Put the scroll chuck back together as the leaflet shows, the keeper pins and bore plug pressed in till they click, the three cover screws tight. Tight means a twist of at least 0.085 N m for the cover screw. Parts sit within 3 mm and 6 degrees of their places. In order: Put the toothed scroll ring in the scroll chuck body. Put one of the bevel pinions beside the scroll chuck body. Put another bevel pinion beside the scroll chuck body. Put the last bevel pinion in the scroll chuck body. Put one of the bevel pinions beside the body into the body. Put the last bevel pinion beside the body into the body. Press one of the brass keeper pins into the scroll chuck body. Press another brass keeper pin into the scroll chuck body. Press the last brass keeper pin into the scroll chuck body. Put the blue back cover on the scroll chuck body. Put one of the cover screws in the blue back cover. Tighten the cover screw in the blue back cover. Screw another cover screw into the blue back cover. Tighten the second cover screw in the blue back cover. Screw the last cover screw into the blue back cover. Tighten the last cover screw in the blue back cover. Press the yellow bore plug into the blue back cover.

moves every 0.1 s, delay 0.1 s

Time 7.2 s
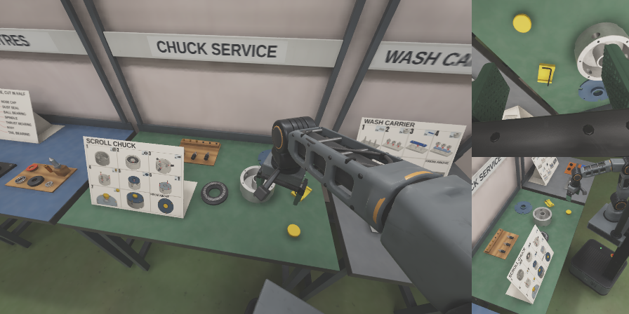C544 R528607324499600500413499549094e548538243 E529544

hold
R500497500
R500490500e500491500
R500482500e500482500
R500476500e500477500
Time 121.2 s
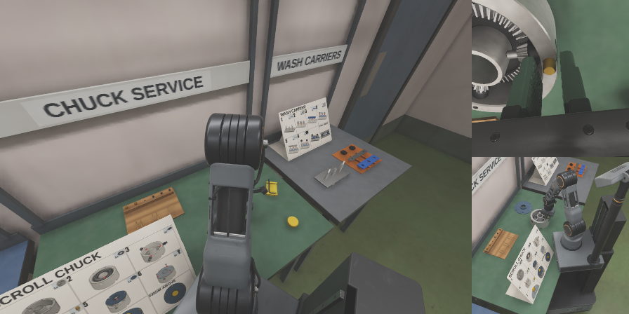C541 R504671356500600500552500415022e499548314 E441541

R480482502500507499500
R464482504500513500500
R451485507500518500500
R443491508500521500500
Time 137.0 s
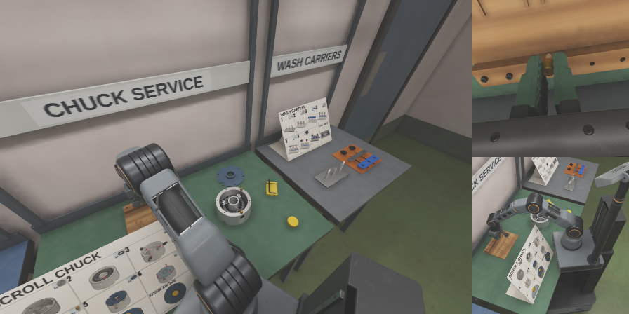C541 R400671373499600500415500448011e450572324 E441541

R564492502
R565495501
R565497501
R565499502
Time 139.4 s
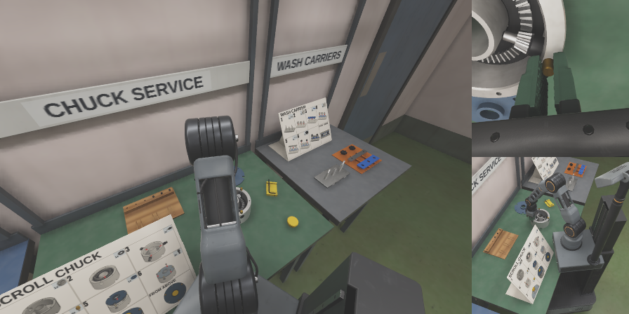C540 R477672375500600500415500448011e487555325 E441541

R500500501
R500499500
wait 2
R500499501500500500511
hold
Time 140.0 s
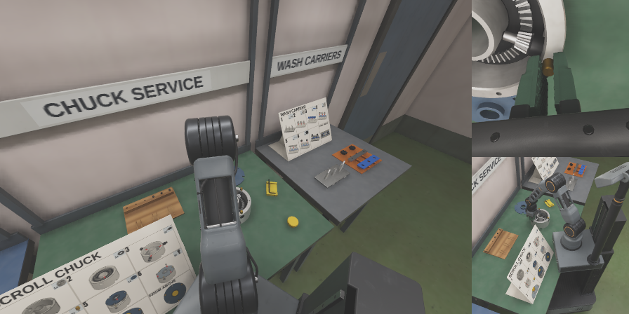C541 R477672375500600500415500448011e487555325 E441541

hold
hold
hold
hold
R500497499
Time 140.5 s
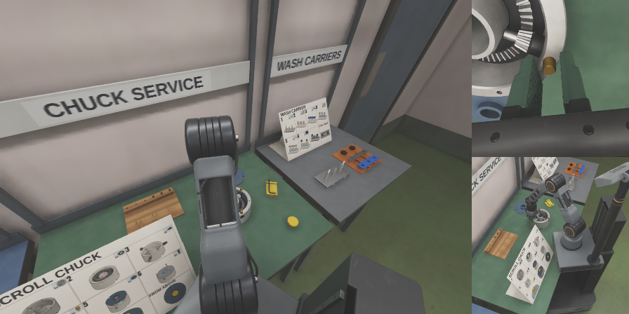C541 R477672375500600500415500448022e487555325 E441541

R500491499
R503484505500498500540
R508479515500495500540
R516477528500492500540
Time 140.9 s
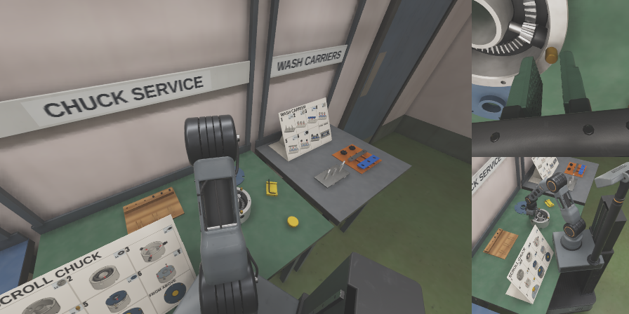C541 R478668376500600500416500446022e487553323 E441541

R523479540500489500540
R528488548500486500540
R529500551500485500540
R529512551500485499534
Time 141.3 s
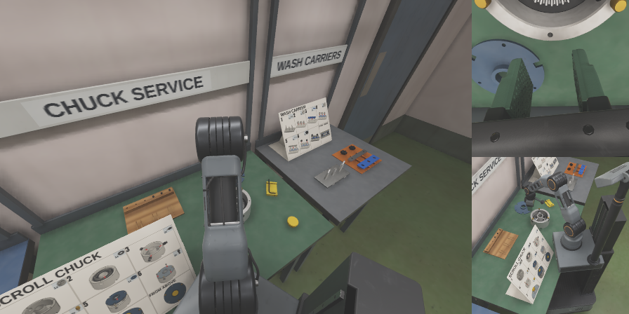C541 R488661393499600500426500433047e491556327 E441541

R528521550500486499500
R525525545500487500500
R522523538501489500500
R516517528501492500500
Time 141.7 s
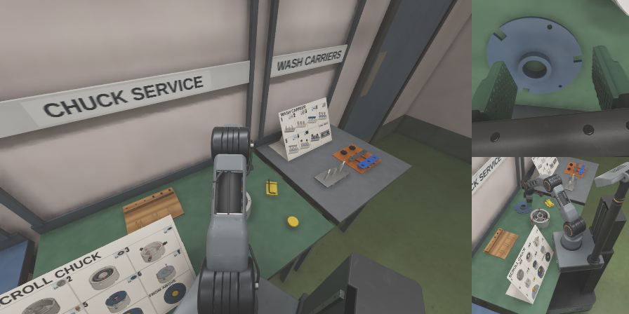C541 R499669413499600499441499419076e496570341 E441541

R510512518501495500500
R506507510501497500500
hold
R500500501
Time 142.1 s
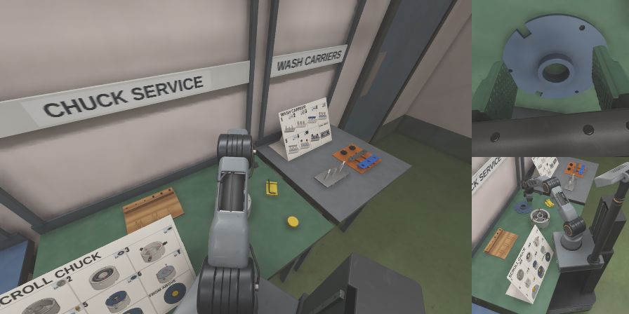C541 R503673420499600500447500415076e499580347 E441541

hold
hold
hold
R495504503
R490509507
